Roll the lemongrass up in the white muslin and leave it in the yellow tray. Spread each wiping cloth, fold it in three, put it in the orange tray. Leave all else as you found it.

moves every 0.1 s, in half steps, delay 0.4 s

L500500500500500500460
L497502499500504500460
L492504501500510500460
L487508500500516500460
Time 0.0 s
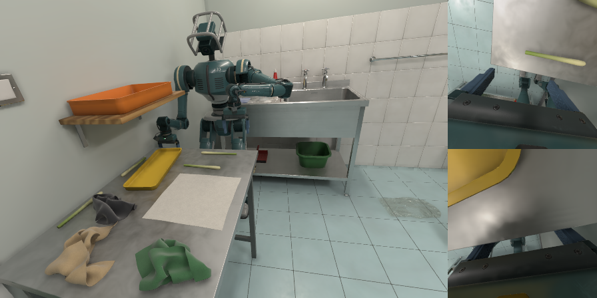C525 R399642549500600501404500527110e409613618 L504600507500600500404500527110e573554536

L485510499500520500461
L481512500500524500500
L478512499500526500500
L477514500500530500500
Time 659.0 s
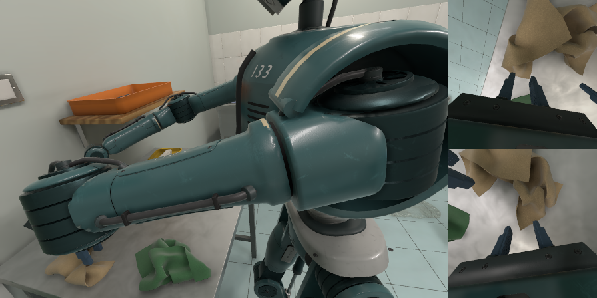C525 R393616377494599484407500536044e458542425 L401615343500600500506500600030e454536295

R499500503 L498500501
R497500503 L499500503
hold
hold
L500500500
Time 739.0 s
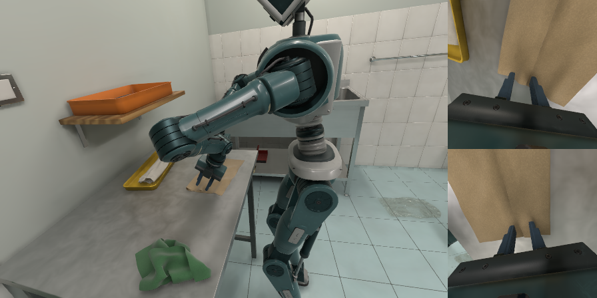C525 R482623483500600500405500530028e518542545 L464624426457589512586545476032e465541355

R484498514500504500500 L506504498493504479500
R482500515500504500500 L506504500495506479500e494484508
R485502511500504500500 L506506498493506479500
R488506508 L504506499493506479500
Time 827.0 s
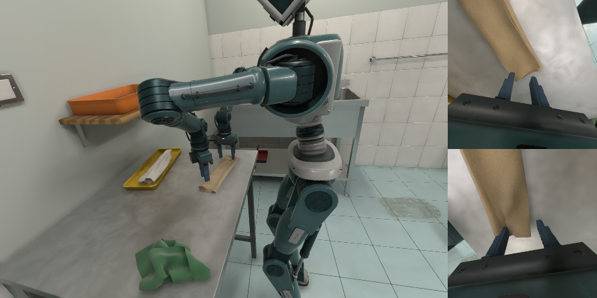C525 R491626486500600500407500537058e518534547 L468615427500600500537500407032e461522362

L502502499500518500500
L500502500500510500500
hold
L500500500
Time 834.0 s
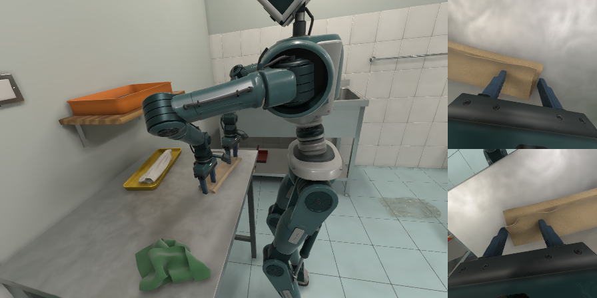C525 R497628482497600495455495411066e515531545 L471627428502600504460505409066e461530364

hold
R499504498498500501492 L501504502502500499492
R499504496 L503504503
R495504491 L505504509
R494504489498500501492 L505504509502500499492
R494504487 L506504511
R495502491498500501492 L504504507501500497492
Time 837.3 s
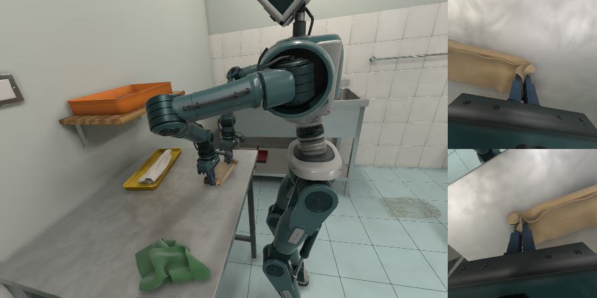C525 R494628476497600495455494411004e511533541 L474627434503600505460506409006e461531369

R498474501 L498476501500502500500
R498476501500498500500 L498476501
R500476500 L497476499
R500476500 L498476501
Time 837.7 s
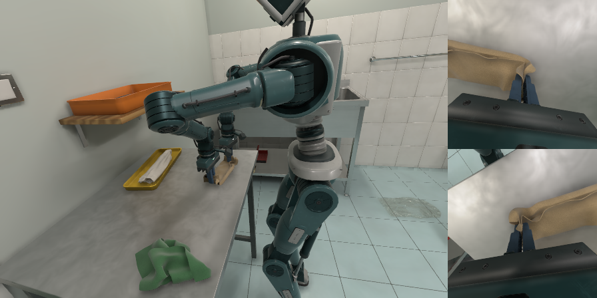C525 R494624476498600495456495411004e511530542 L474623434502600505458505409006e460529369

R498476501 L498478501
R498480501 L498482501
R498486501 L500488500
L500494500
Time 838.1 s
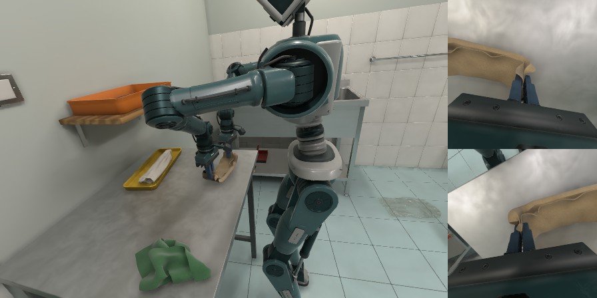C525 R494618476498600495456495410004e512527543 L473618434502600505457505410006e460525367

hold
hold
L500500500
R500498500 L500498500
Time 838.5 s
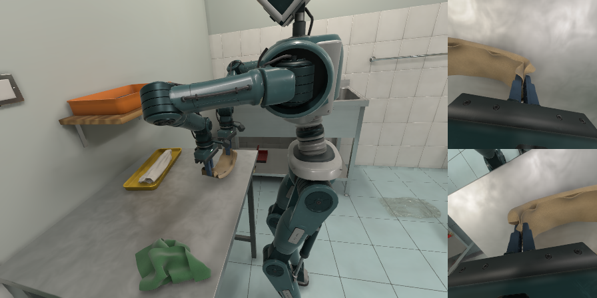C525 R493615476498600495456495410004e512525543 L473615434502600505457505410006e460524367

R499488503500498500500 L500488500
R495476504501498502500 L497476499501500502500
R494468506503496501500 L497468499501498502500
R494464506503496501500 L495464498501496502500
R492460507501496502500 L495460498501496502500e502468493
R492456507501496504500 L496456499501496502500e502470489
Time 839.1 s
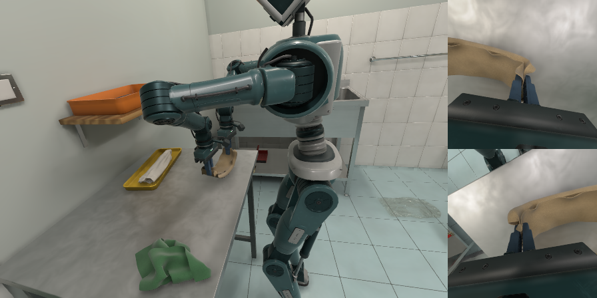C525 R493614477498600495457495410004e513523544 L473613434502600505457505410006e460522366

R492452507501494504500 L494452500501496504500e504470486
R490450508503494503500 L494450500501496504500e505470490
R484446508504496505500 L490444501502496506500
R481444506503496508500e512460504 L489442504502496506500
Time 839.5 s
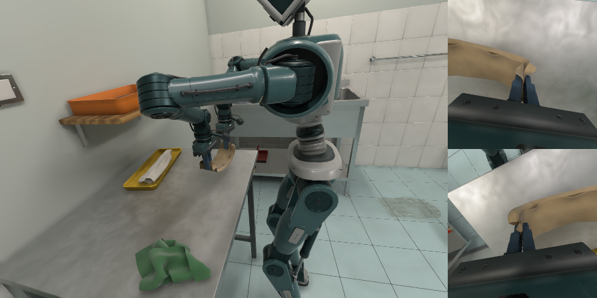C525 R491605478496600496459495409004e515517546 L472605434500600506460505409006e461516364

R481440506503496508500 L485438505503496508500
R479434507503496508500 L485434505503498508500
R479430507503496508500 L483430506503496508500
R477430508505496509500 L483428506503496509500
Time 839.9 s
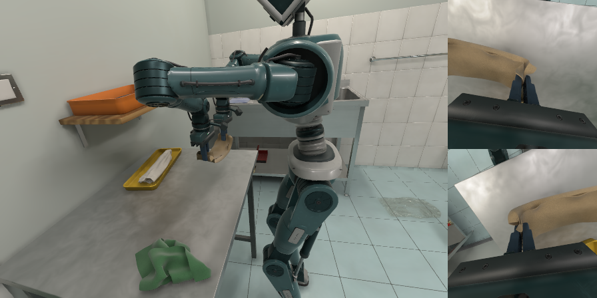C525 R488594479493600498463495407004e517510547 L470594434496600507462505408006e462510361

R477428508505496509500 L483428506503496509500e513456489
R477428508503496508500 L482428504503496509500
R477428508503496508500 L483426506503496509500
R475428508503496509500e518464498 L483426506503496509500
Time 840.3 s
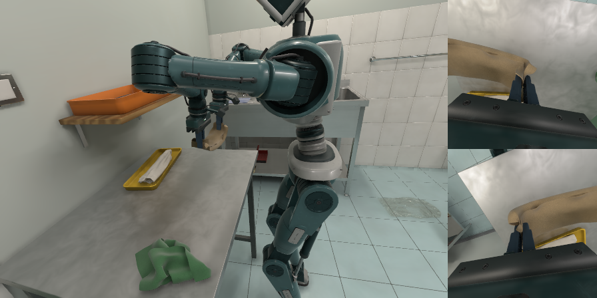C525 R484580481487599499466494406004e521503548 L467579435490599509465505407006e464502358

R475428508504496511500 L479426507503496509500
R474428509506496511500 L477428508504496511500
R474428509504496511500 L475428508504496511500e516464499
R474428509505498513500 L475428508505498513500
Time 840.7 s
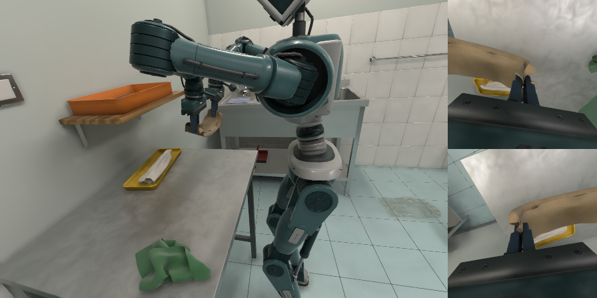C525 R479564483480598501469495405004e524495548 L463563436483598511467505406006e467494356

R472426510505498515500 L475428508503498514500
R472426510505498513500 L474426509503498514500
R472428510505498513500e512472492 L473426507505498513500
R474432509505498513500e511472490 L475432508505498513500
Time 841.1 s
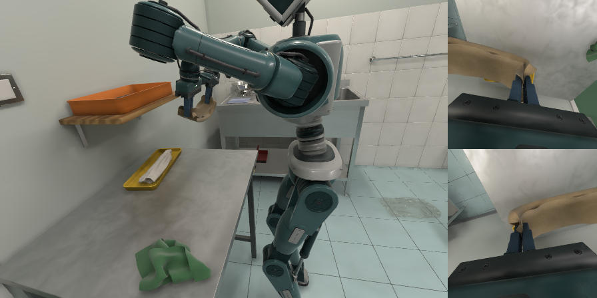C525 R473549484472596503472495404004e528490547 L458548438475596514469505405006e471487355

R485458505 L485458505
R494486502
hold
L499502498
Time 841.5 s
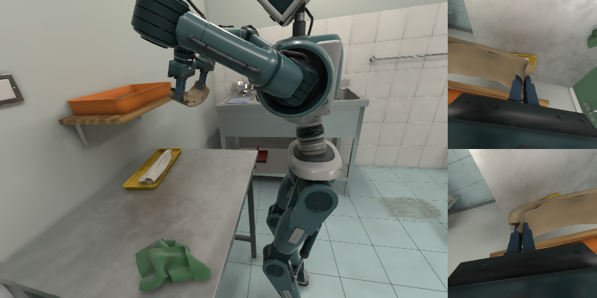C525 R467533487462592506474495404004e530484546 L452532440465592516469505405006e474482356

hold
hold
R500500500
hold
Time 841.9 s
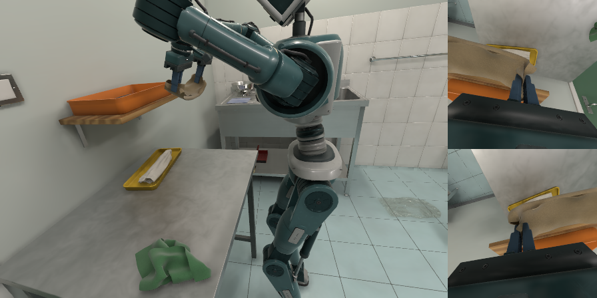C525 R465530487460592506474495404004e530484545 L451529440463591516470504405006e474481356

hold
R489470504502500506500 L490470501502500506500
R475440508504498511500 L479440505504498511500e513476502
R470428510505498513500 L472430510505498513500e515472507
R468434511505498513500 L468438511502498512500
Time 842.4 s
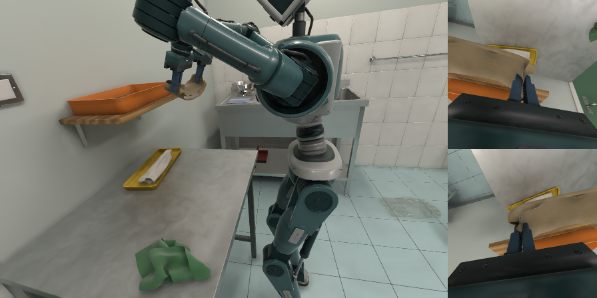C525 R465530487461592506474495404004e530484545 L451529440463591516470504405006e474482356

R454452514503500509500 L452458514503498509500
R440472516502500506500 L441476518
R429486520501500504500e475500483 L431488519501500502500
R427494523e475502483 L427492521
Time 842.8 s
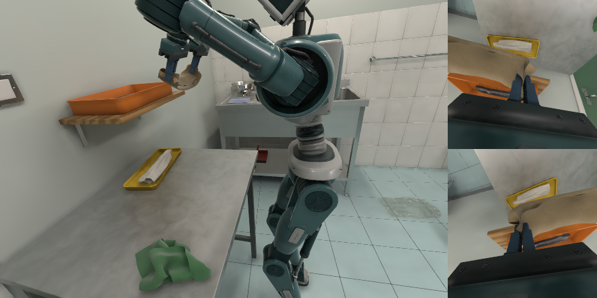C525 R459516489453588508475496403004e531480543 L446516442455588518470504405006e476477357

R427494523499500504500e470506481 L427496521501500504500
R426494523e468508479 L427496523
R425494521501500504500e466508476 L427496521
R425494521e465508472 L427494521501498504500
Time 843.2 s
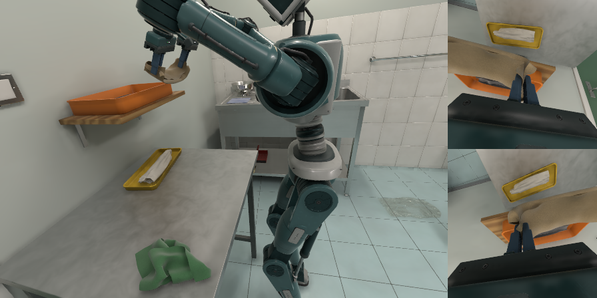C525 R445512493451586509475496403004e526480539 L431512446453587518470504405006e474478363

R427496523e464508468 L429496520
R429496522501500504500 L429496520
R433502521 L433504521501500502500
R436510518 L439510519
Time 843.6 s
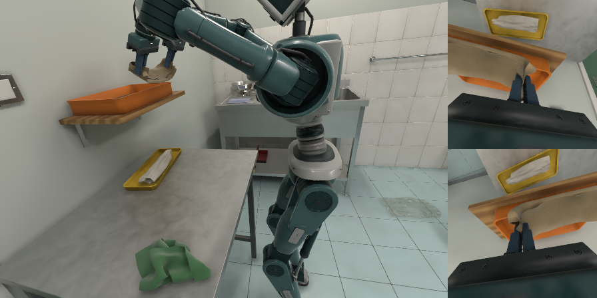C525 R429511497449586509475496403004e518482534 L416511450452586519470504405006e471481372

R440516516 L443516518
R446520516 L446518516
R452520514 L452520514
R458520512 L458520512
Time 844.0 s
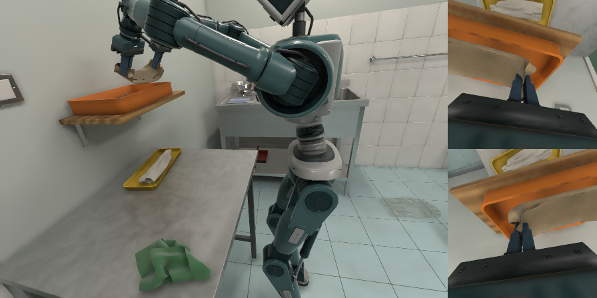C525 R415512501448585510475496403004e510485526 L401512454451585519470504405006e469485383

R465522510 L467522509
R474524509500500500500 L475524508
R481526506 L483526506498500501500
R489528504499500498500 L489526504
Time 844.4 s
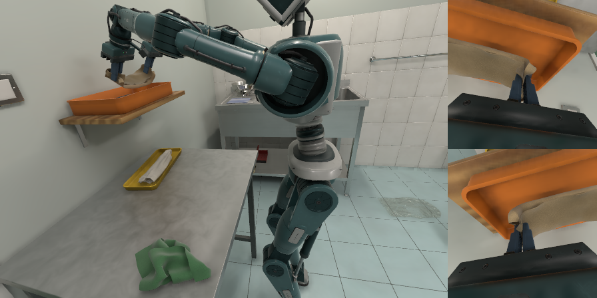C525 R404516504448585509475496403004e503489519 L391516457451585519470504405006e468490394

R492526503 L492524503499500498500
R496522499 L494522500
R497512499
L500504500
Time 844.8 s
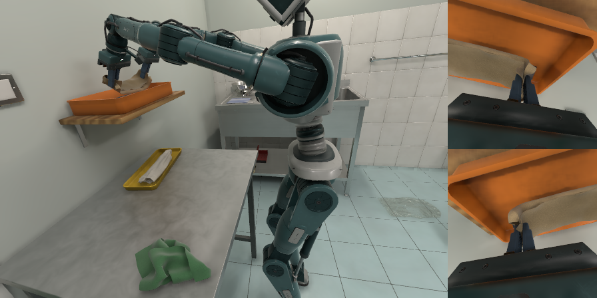C525 R400522506449585509475496403004e500493516 L387522458451585519470504405006e468494399

hold
hold
R504504499 L504504499
R509508497499498498500e508492512 L508508497e496492482
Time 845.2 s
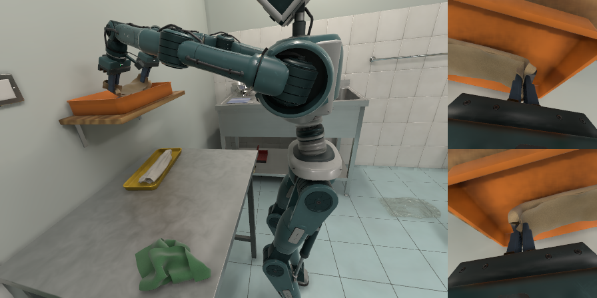C525 R399525506449586509475496403004e499495516 L386525458452586519470504405006e467496400

R514512497 L511510496499498498500
R518514496499500498500 L515514495
R516518497499500498500 L515518495499500498500
R511520496 L513520495
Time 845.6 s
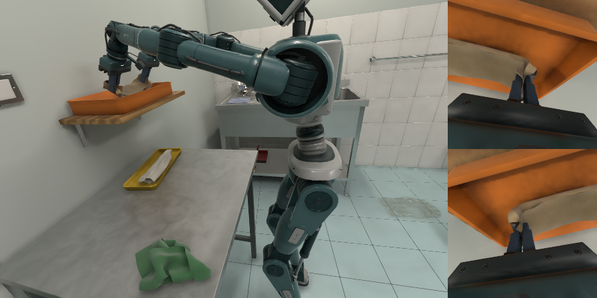C525 R400526505449586509476496403004e500494517 L387526458452586519470504405006e467495398

R509522497499500498500 L509522497
R508522499 L508524497
R504524499 L504524501499500498500
R499524498 L500524500
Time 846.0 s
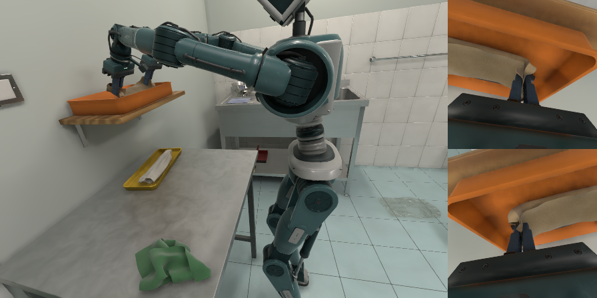C525 R403529504450586509476496403004e502494521 L390529457453586518470504405006e465495392

R498524501 L496522501
R496522501 L496522501
R494518502 L496518501
R496512501 L496514501
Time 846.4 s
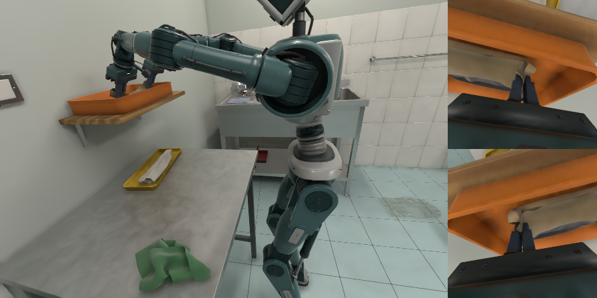C525 R404534504451587508476495403004e502496523 L391534457453587518470504405006e464497390

R498508501
hold
hold
hold
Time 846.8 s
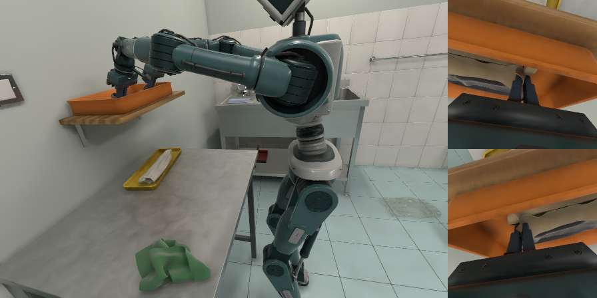C525 R403538504451587508476495403004e502498524 L390538457454587518470504405006e464499390

R501500504500500500540 L499502496500500500540
R503500508500500500540 L497502492500500500540
R504500511500500500540 L496500489500498500540
R504500511500500500539 L495500487500500500532
R505500513 L495500487
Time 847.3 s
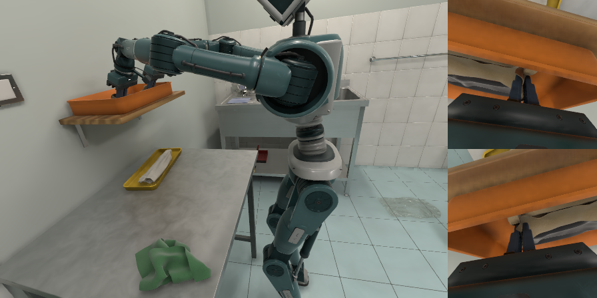C525 R403539505451587508476495403004e502498524 L390538457454587518470504405008e464499390

R503500514 L495502487
R503500516 L495502487e502494487
R505502513 L495500487
R503500509 L498500488
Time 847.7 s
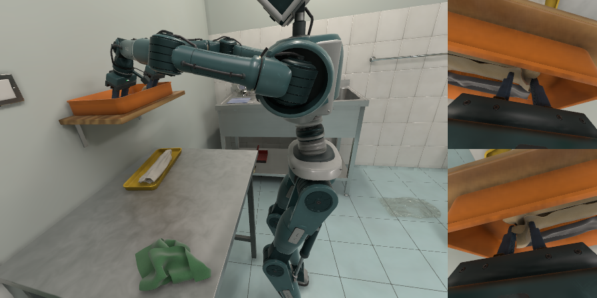C525 R404539507451587508475495403037e503498526 L389538455454587518470504405044e463499388

R503500508 L499500492502498499500
L498500494
hold
hold
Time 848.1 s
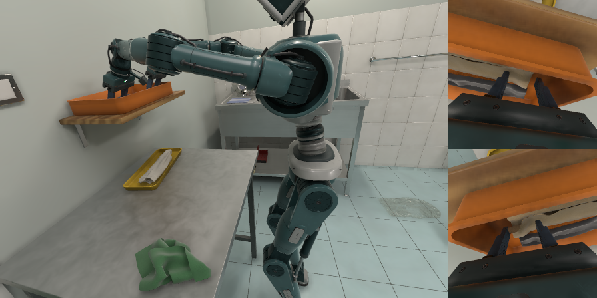C525 R405539510451587508476495403054e504499528 L388539452454587518470504405054e463499385

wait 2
R502484499 L502484499
R504466501 L504466499499502503500
R510448499e509472495 L510448499
R515440495e513466495 L516442497
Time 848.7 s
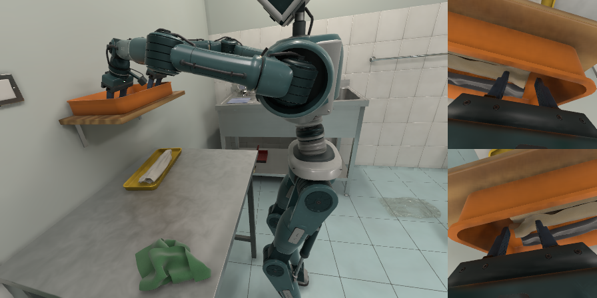C525 R405539511451587508476495403054e504499528 L388539451454587519471505404054e463499385

R521438493501500502500 L521436493501500502500
R525442492 L525440492
R529446492501500502500 L529446492
R534452488 L533454491
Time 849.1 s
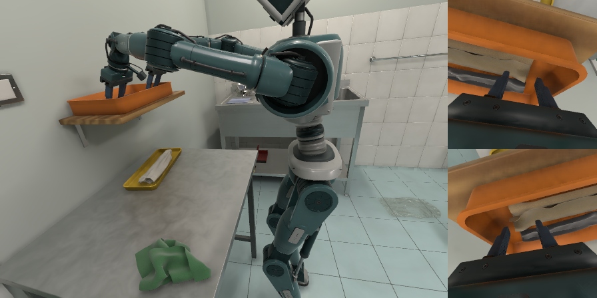C525 R406531511450586508475495403054e505494527 L389531451453586519470504405054e465494384

R537468490 L535468490e513476470
R531482492 L533480491500500500500e510478473
R517492494 L519492494
L506498498500500500500
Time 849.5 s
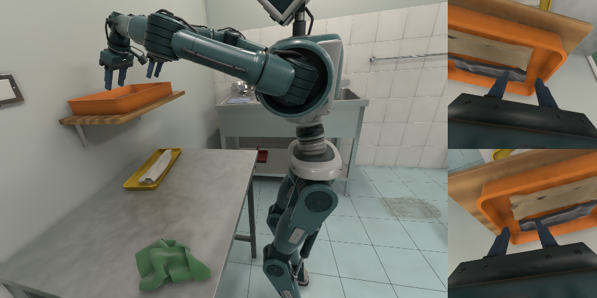C525 R412519509449586509475495403054e510488529 L395518449452586519470504405054e467488380

hold
hold
hold
hold
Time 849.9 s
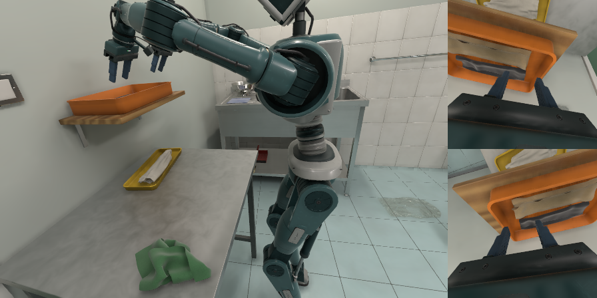C525 R417515507449586509475495403054e512486532 L401515448452585519470504405054e468485376

hold
L499500503
hold
hold
hold
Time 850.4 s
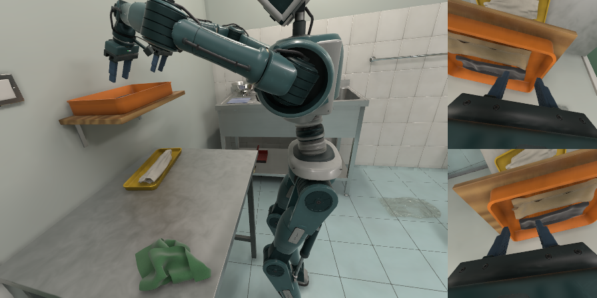C525 R417515507449586509475495403054e512486531 L400514448452585519470504405054e468485377

R516500492500500500492 L514500493500500500492
R535500486 L530500488
R547496482499500498492e528488520 L538498483499500498492
R552496480499500498492e530486519 L542498481
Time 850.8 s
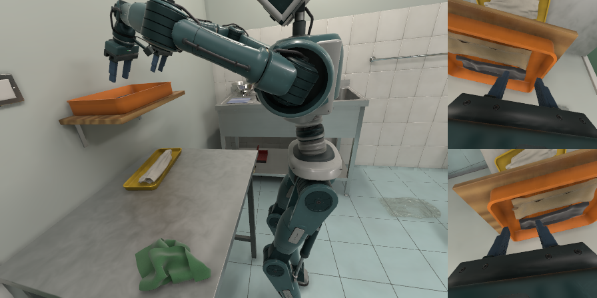C525 R417515507449586509475495403054e512486531 L400514448452585519470504405054e468485377

R555498477e531488521 L548500479499500498491
R561500473499500496494e531490521 L552500478499500498500
R568500470e530490519 L557498476499500496500
R574504468498500494500e529492517 L561498475501500496500
